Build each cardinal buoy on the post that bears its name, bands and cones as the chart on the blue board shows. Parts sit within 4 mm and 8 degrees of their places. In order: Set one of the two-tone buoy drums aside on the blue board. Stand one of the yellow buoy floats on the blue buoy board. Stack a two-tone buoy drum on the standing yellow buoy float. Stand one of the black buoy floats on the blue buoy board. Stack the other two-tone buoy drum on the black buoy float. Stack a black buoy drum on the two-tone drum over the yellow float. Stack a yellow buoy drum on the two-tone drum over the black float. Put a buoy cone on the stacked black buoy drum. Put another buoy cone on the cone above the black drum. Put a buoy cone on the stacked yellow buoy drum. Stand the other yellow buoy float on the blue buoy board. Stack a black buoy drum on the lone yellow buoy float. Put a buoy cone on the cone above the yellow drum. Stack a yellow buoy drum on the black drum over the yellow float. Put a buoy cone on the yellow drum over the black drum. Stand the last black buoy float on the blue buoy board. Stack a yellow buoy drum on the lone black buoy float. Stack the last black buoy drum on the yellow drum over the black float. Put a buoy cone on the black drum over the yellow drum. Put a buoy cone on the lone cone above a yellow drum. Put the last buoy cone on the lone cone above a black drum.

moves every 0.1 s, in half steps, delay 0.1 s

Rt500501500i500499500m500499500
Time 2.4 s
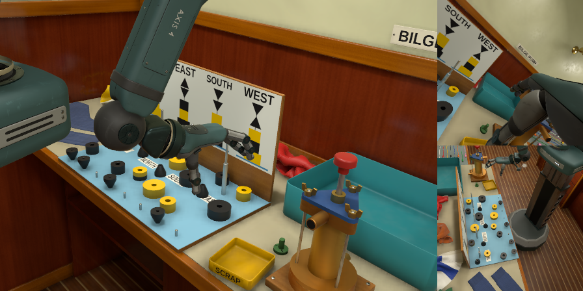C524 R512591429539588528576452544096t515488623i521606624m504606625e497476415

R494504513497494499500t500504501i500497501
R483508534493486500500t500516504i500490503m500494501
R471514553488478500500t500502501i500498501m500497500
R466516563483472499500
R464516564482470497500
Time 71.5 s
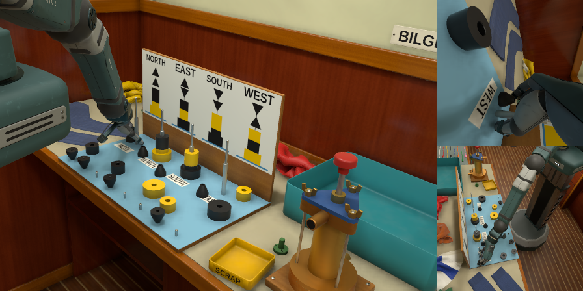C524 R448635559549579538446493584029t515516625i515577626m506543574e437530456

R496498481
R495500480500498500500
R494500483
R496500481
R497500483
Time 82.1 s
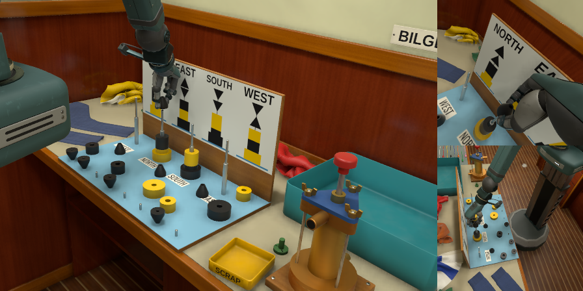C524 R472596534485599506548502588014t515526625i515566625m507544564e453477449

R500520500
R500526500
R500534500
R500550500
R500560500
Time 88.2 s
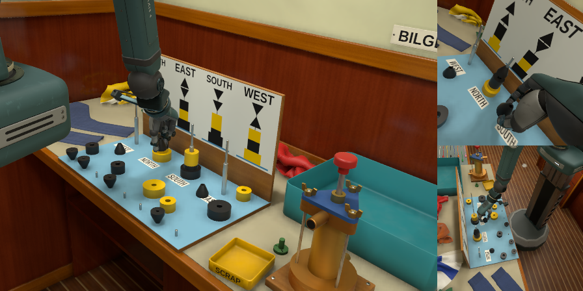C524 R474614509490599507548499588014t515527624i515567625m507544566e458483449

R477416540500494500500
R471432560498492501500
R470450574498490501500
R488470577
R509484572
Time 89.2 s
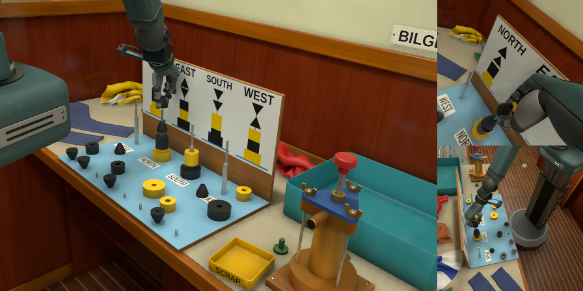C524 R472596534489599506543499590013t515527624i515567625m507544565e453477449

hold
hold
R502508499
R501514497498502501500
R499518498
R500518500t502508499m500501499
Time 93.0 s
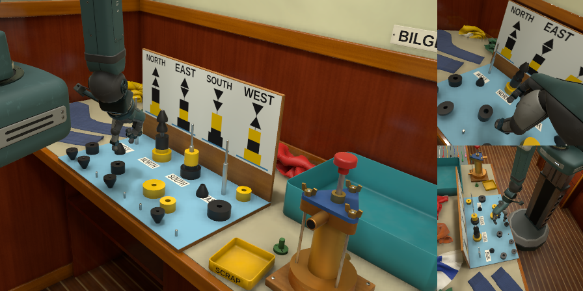C524 R450615499475595518556499583025t516519625i515575626m506544574e448478450

R472554447503504505500
R482538462
R490520480501500502500
hold
hold
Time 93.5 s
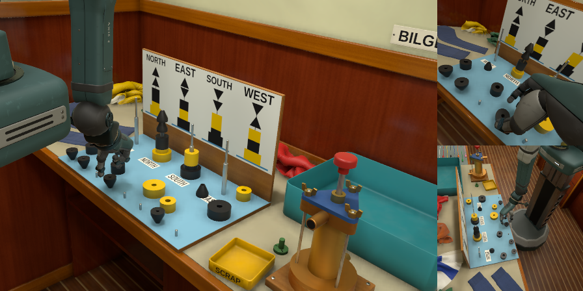C524 R445626489472594520558500582025t516519625i515575626m506544574e446489454

hold
R500512500498500501500
R500524500
R500526500
R500522500t500507499i500495500
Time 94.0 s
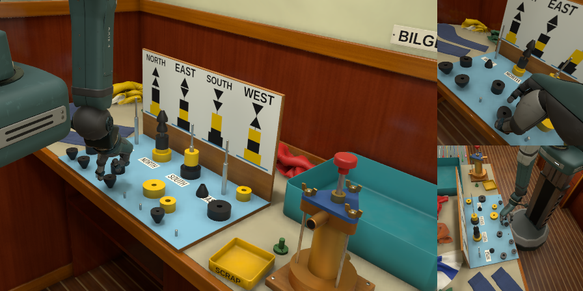C524 R445629489472594519558500581025t516519625i515575626m506544574e446492455

R500514500
R500510500i499495500
Rt499504500i499494500
Rt499499500i500494500
Ri500494500
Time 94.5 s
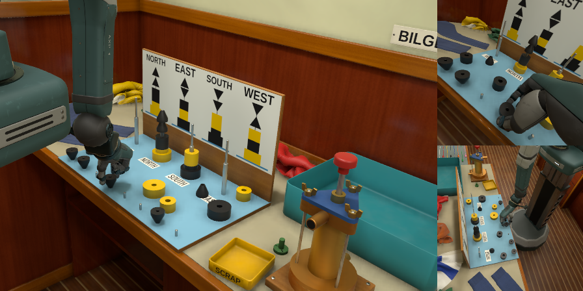C524 R445632489472594519558500581016t516525624i515568626m506544574e446496456

Rt500502499i501497499
Rt501508499i501495499m500500499
Rt501512498i501492498m500500497
R500496500t501512497i501490497
R500476500t500512498i501489497m500500497
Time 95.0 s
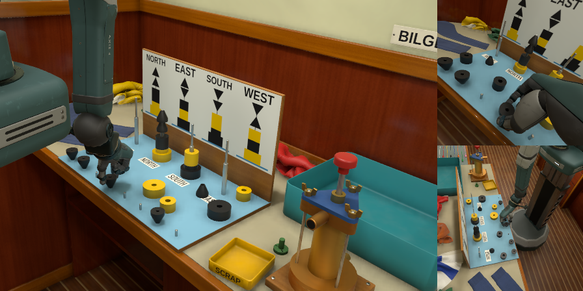C524 R445632489472594519558500581014t516526624i515566626m506544572e446495456

R505454501m500500497
R522438505500504500500t500511498m500500497
R541432513500508500500m500500497
R559430520500512500500
R571434525500514500500m500500497
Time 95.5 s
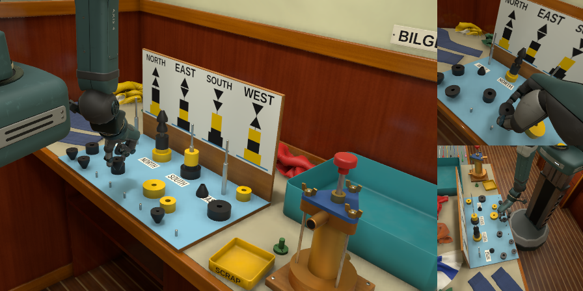C524 R451618491473594521561500579014t515526625i515566625m506544568e449483452

R577436523500516500500
R578438525500516500500t501511497m500500497
R578440525500514500500
R579440527500514500500m500501498
R581442530500512500500
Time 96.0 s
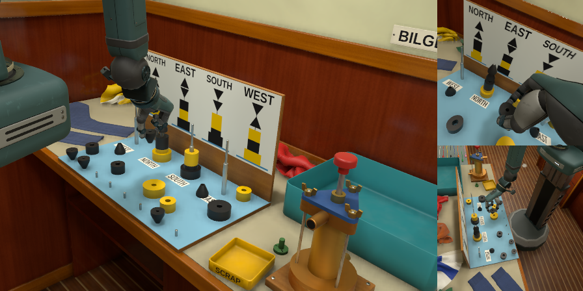C524 R471602498476594524572500570014t516526624i515566625m506544564e457469443

R583448534499512498500
R581462537500510500500
R573476540500510500500
R558492537
R541502529502504499500
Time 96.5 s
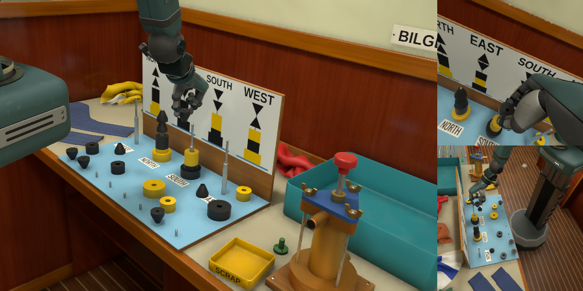C524 R491591508478594526578501562014t516526624i515566625m506545563e463464437

R521504515
hold
hold
hold
R498504501499504503500
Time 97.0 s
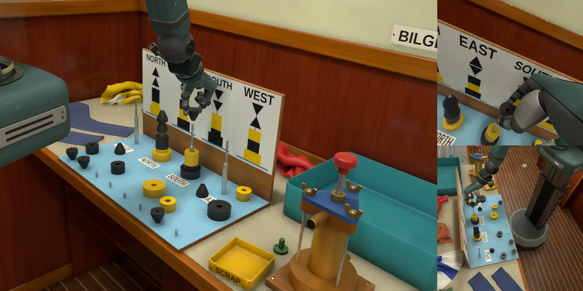C524 R495592511479594527579500561014t516526624i515566625m506545563e465467438

R498510501500506507500
R498514501499506505500
R498518501
R500526500
R500536500500500500500
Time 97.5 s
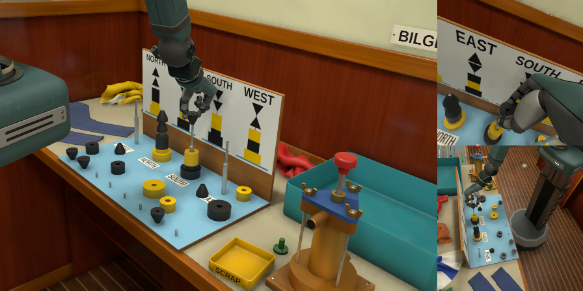C524 R494595511477593527581503559014t516526624i515566625m506545563e465469439

R500550500
R499560498
R500554500
R500540500t500508498i501491498
R500522500t500503499i500497499
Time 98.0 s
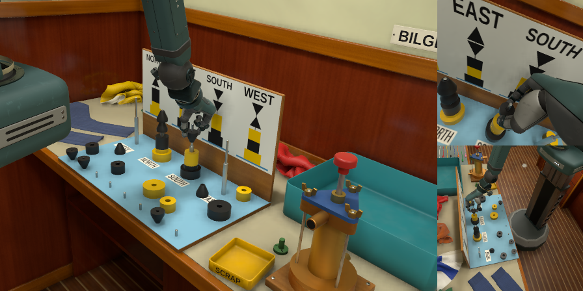C524 R494608511476593527581503559014t516526624i515566625m506545563e468479443

R499510498t500499500i500501500
Rt500497500i500503500
Rt500495500i500505500
Rt500493500i500508500m500499505
Rt500496500i500506500m500498507
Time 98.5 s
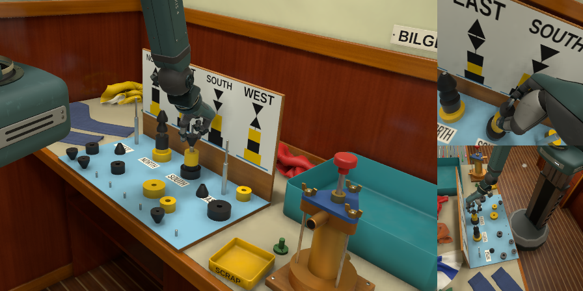C524 R494610511477593527581503559020t515522624i515570626m506545563e468481444

Ri500503500m500498508
R500496500m500500506
R504480495500502500500
R510466485503506501500t500495500i500505500
R519472465505512501500t500488500i500511500m500500501
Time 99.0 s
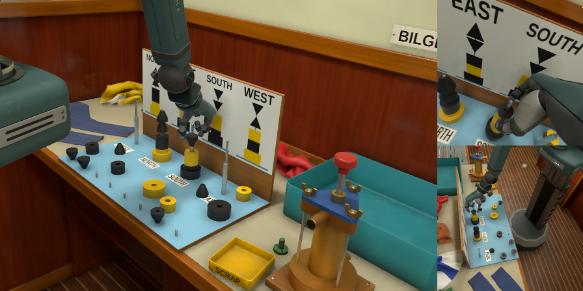C524 R495608510477593528581503558025t515519624i515575626m506543573e468480444

R520490448507516503500m500500501
R494518440510516505500
R462544437513514506500
R438560440516510507500t500499500
R429564445518508506500
